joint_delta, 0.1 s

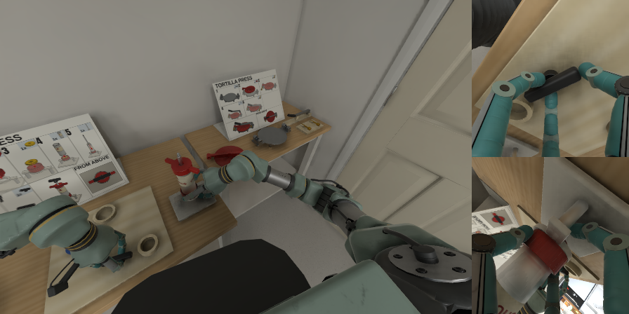R joints 39 33 -50 112 -137 67 33, 502 -10 53, 32 72 -62, -92 8 -38, 61, tips 0 -33 146, 31 18 147, -37 27 148. L joints 88 54 -109 130 -131 90 139, 363 240 28, 0 0 -100, 5 100 0, 38, tips 0 48 147, 15 -8 148, -15 -7 148. Torso joints 346. Base. Camera 103 -28 577, 68 -25 -69, -35 -94 0

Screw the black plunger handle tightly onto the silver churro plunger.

R500500499501497500500485t500516495i499501500m518484496 L507501503504506506498484t500498501i485506494m514504495 B500500500
